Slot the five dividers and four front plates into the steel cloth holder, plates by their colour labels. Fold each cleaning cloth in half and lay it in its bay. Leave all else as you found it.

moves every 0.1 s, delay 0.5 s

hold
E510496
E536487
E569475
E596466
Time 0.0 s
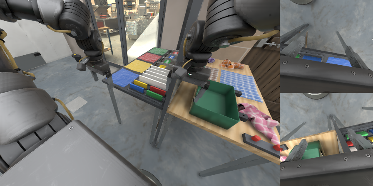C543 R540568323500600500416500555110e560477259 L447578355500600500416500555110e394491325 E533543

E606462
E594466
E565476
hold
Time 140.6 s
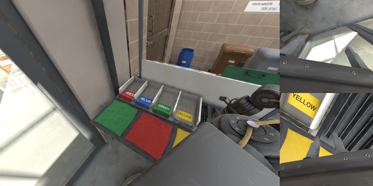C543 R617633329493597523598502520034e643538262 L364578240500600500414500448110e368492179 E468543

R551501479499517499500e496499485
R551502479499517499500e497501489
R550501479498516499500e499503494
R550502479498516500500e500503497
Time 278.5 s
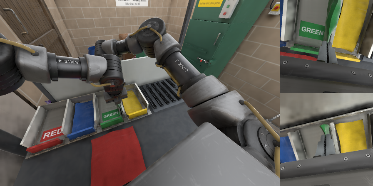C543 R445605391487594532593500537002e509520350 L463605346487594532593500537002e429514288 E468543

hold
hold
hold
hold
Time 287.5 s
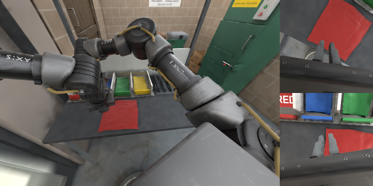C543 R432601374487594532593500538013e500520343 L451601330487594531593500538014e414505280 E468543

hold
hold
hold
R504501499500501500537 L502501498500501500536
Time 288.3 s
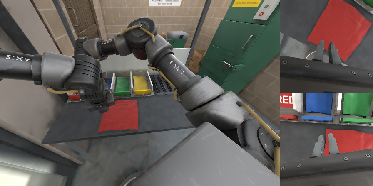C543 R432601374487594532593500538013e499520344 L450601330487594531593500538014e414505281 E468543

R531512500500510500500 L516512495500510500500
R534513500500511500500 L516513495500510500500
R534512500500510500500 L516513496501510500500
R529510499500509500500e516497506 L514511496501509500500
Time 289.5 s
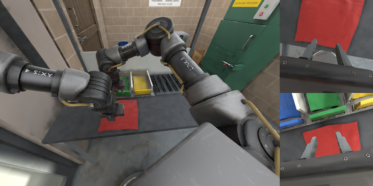C543 R460611374497594535600500508050e516520353 L464611326497594534600500508050e418512286 E468543

hold
R500504500 L500504500
R500508500 L500509500
R500514500 L499515500500501499500
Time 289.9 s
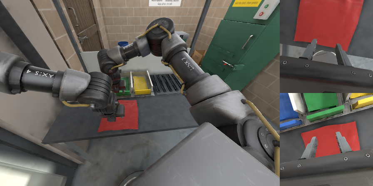C543 R460611374497594535600500507050e517520353 L464611326497594534600500508050e418512286 E468543

R500519500 L498519500
R500523500 L498523500
R500525500 L499524500
R500525500500501500500 L499525500500501500500e504517507
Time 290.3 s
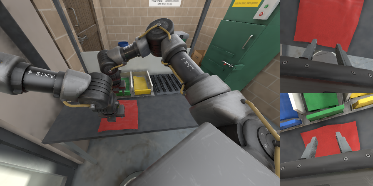C543 R460613374497594534600500507050e516521353 L464613326497594534600500508050e418513287 E468543

R500524500 L499524500
R500523500 L499523500
R499521499 L499522499e497524506
R499517499 L500517500500501500500e493522504
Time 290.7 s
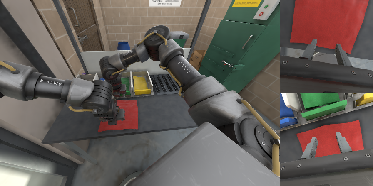C543 R461622374497594534600500507050e515528355 L464622326498594534600499507050e418521289 E468543

R500511500 L499511500e493517502
R501505500 Le497510501
R501501500500501500500 L500501499
hold
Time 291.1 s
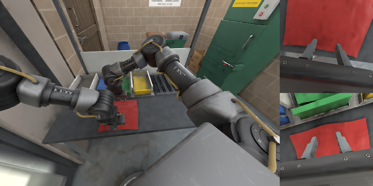C543 R460633374498594534600500506050e513535356 L463633326498594534600499506050e418529292 E468543

hold
R499503500 L500503500
R499507500 L500507500501500501500
R500509500 L500509500
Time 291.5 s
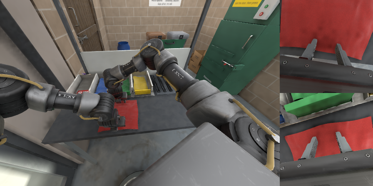C543 R461635374498594534600500506050e512537356 L463635326499594534600499505050e416534292 E468543

R500508500 L500508500
hold
R499501500
hold
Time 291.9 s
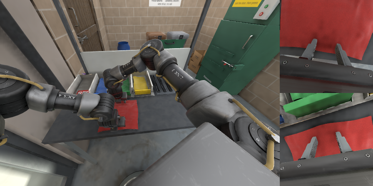C543 R460637374498594534600500506050e512538356 L463637326498594535600500505050e416535293 E468543

R500501500
R500501500499500500494 L500502500500500500494
hold
hold
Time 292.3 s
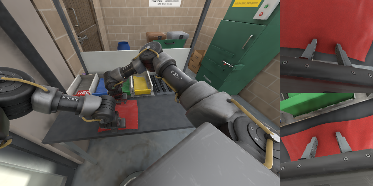C543 R460639374498594534600500506050e511540356 L463639326498594535600500505050e416536293 E468543

hold
hold
hold
hold
hold
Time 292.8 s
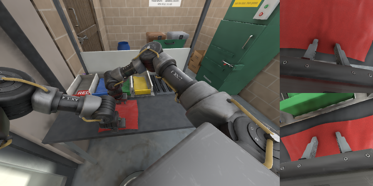C543 R460639374498594534600500506044e512540356 L463639326498594535600500505045e417536293 E468543

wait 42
R500501500500500500494 L500502501499500500493
hold
R500501500500500500494
R500501501500500500497
hold
hold
R500501501500500500496 L499502500500500500494
hold
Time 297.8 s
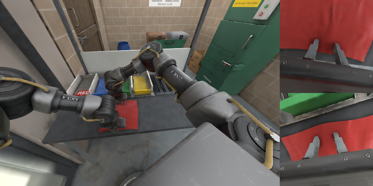C543 R460639374498594534600500506038e512540356 L463639326498594535600500505038e417536293 E468543

hold
R500501500500500500494 L500502500500500500493
Re499496499
hold
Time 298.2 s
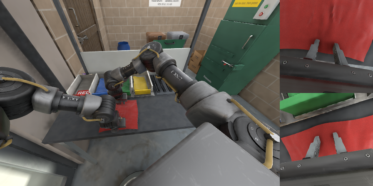C543 R460639374498594534600500506032e512540356 L463639326498594535600500505032e417536293 E468543

hold
hold
R500501500500500500494 L499502500500500500494
hold
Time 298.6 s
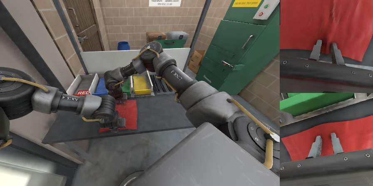C543 R460639374498594534600500506026e512539356 L463639326498594535600500505026e417536293 E468543

hold
hold
hold
hold
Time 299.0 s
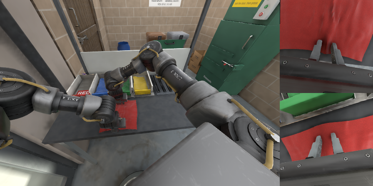C543 R460639374498594534600500506020e511539356 L463639326498594535600500505020e417537293 E468543

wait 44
R499501500500499500494 L499502500499500500494
hold
R499501500500500500493 L499502500500500500494
L500501500500500500497
hold
hold
R500501501500500500493 L500502500500500500494
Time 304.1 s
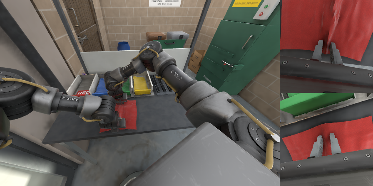C543 R460639374498594534600500506015e511539356 L463639326498594535600500505015e416537293 E468543

R500501501500500500493 L500502500500500500494
R500501500500500500495
hold
hold
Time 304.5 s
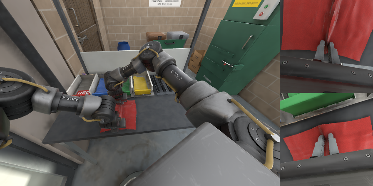C543 R460639374498594534600500506013e511539356 L463639326498594535600500505012e416537293 E468543

hold
hold
hold
hold
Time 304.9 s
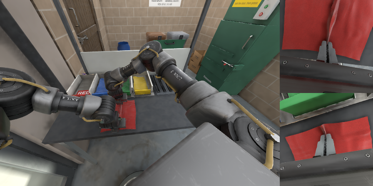C543 R460639374498594534600500506002e511539356 L463639326498594535600500505003e416537293 E468543

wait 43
R500499501 L499499500
R500496501 L499497500
R500492500 L500493501500500500495
R500489500 L500489500
R500486500 L500486499
R500483500 L500484499
R500481500 L500481500
R500479500 L501478500
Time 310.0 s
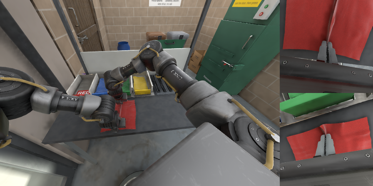C543 R460637374498594534600500506002e512538355 L463638326498594535600500505003e416535293 E468543

R500477500 L501477500
R500477499 L500477499
R499477500 L500478499
R500478500 L500478500
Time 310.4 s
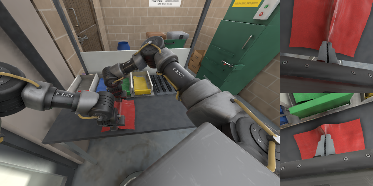C543 R460631374498594534600500506002e513533355 L463631326498594535600500505002e416530292 E468543

R500477500 L500478500e502480493
R500478500 L500478500
R500477500 L500477499
R500478500 L500477499
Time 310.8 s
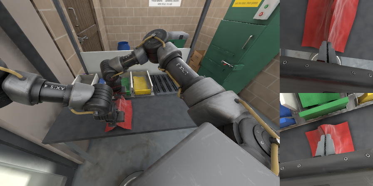C543 R460621374498594534600500506002e515527354 L463621326498594535600500505002e415523289 E468543

R500478500e502483494 L500478500
R500478500 L500478500
R500477500 L501477500
R500477500e502482492 L500478499
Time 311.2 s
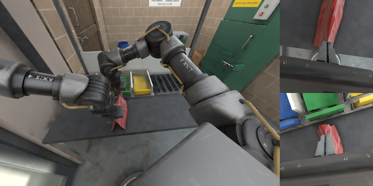C543 R460611374498594534600500506002e516521353 L463611326498594535600500505002e414515286 E468543

R500477500e500478489 L500477500
R499478500e501480490 L500478500
R499480500 L500480499
R500483500 L500483500
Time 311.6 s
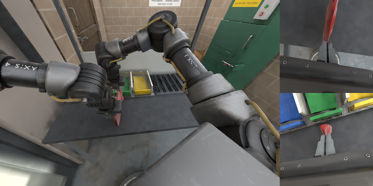C543 R460602374498594534600500506002e518514351 L463602326498594535600500505002e414508283 E468543

R500486501 L500486500
R500488501 L500488500
R500491500 L500491500
R500493500 L500494499
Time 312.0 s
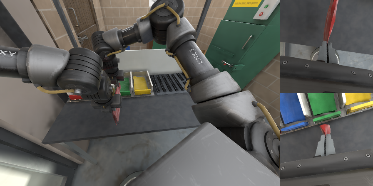C543 R460593374498594534600500506002e519506347 L463593326498594535600500505002e414502280 E468543

L500497499
R500499500
hold
hold
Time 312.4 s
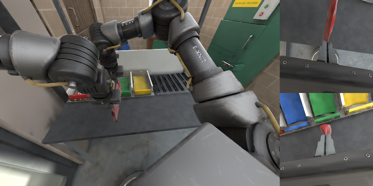C543 R460587374498594534600500506002e519503346 L463587326498594535600500505002e413499277 E468543

hold
hold
hold
hold
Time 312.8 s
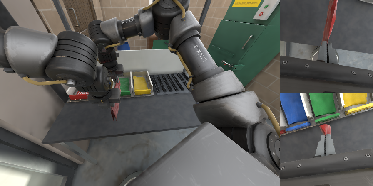C543 R460586374498594534600500506002e519503345 L463587326498594535600500505002e413499277 E468543

B502500500
B512500498
B527500496
B542500494
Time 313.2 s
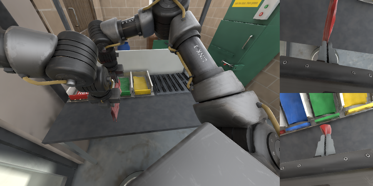C543 R460586374498594534600500506002e519503345 L463587326498594535600500505002e413499277 E468543

B551500492
B557499491
B555499492
B547500495
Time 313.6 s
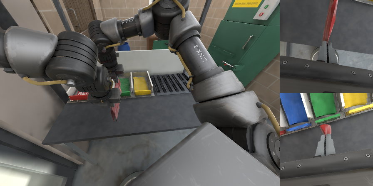C542 R460585375497594535600500506002e518503347 L463586326498593536600500505002e412499279 E468543

B535500497
B521500497
B510500501
B510500514
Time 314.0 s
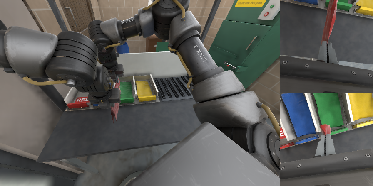C543 R460587374498594534600500506002e520503344 L463587326498594535600500505002e414499276 E468543

B519500532
R496501501 B531501548
L493503504499499499500 B540502559
R493504504 B545502566
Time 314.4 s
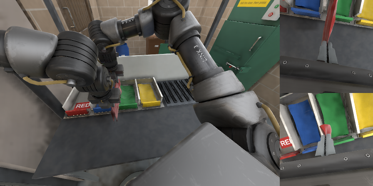C543 R460587374498594534600500506002e520503345 L463587326498594535600500505002e414499276 E468543

L497500500 B547503568
R501497497 B546503568
R500497497501499500500 B541502560
R500499499 B533502548
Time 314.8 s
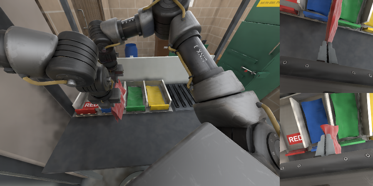C543 R460586374498594534600500506002e518503346 L463586326497594535600500506002e413499277 E468543

B523501535
R504499499 B512500518
L505498497
R506497497
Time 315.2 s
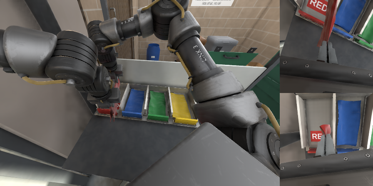C543 R460587374498594534600500506002e519503345 L463587326498594535600500506002e414499277 E468543

R503498499
hold
hold
hold
